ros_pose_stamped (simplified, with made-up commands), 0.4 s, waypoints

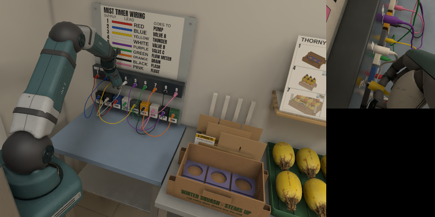R 703 277 205, 39 68 -62, 5 -68 -73, 1, tips 18 35 106, 19 57 107, 6 45 62. Camera -190 -500 779, 76 39 -52, 50 -86 9
pose: {position: {x: 0.7031, y: 0.2771, z: 0.2050}, orientation: {x: -0.897, y: 0.059, z: -0.192, w: 0.394}}
gripper: {position: 0.0006}
thumb: {thumb_x: 0.0182, thumb_y: 0.0353, thumb_z: 0.1056}
index: {index_x: 0.0185, index_y: 0.0569, index_z: 0.1073}
middle: {middle_x: 0.0064, middle_y: 0.0450, middle_z: 0.0623}

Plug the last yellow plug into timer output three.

pose: {position: {x: 0.7072, y: 0.2741, z: 0.2073}, orientation: {x: -0.897, y: 0.058, z: -0.192, w: 0.394}}
gripper: {position: 0.0000}
thumb: {thumb_x: 0.0210, thumb_y: 0.0529, thumb_z: 0.0947}
index: {index_x: 0.0222, index_y: 0.0411, index_z: 0.0972}
middle: {middle_x: 0.0064, middle_y: 0.0442, middle_z: 0.0629}
